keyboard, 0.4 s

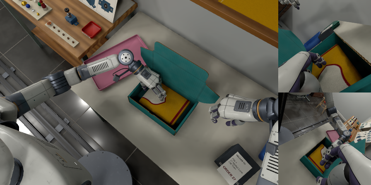R 231 665 177, 0 100 0, -91 0 41, 26, tips 15 26 125, 23 67 125, 6 67 126, -10 40 66, -22 39 60. L 22 914 380, 30 92 -25, -72 39 58, 93, tips 16 14 121, 23 -94 125, 7 -94 125, -10 -41 62, -22 -40 56. Base. Camera 1760, -5 92 39, 100 6 0

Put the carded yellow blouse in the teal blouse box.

R> x1 L> a8 r29 w2 i5 j6 x8 thumb -2 -10 3 ring 0 0 2 little 0 0 3
